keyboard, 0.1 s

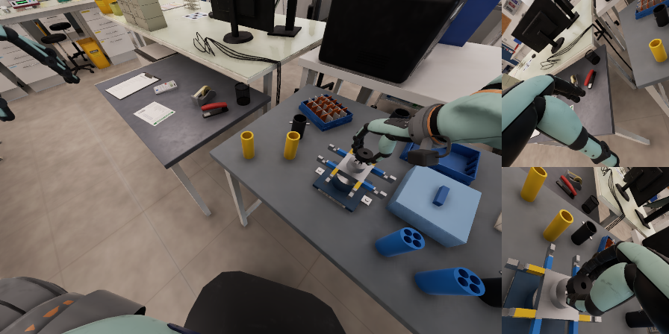R 239 300 247, -1 100 0, -30 0 95, 24, tips 13 21 104, 18 57 105, 3 57 105. L -315 116 233, 0 100 0, -26 0 -96, 81, tips 13 10 103, 18 -89 104, 3 -90 105. Base. Camera 440, -4 80 59, 100 5 0

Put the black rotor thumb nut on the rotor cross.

R> f2 x15
